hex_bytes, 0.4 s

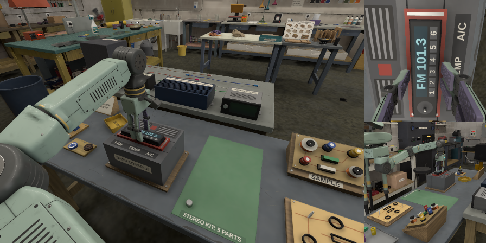R -145 379 483, 0 100 0, -40 0 -91, 49. Base. Camera 545, 0 58 82, 100 0 0

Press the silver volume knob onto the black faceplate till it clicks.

7FE80177180080080097F800800800
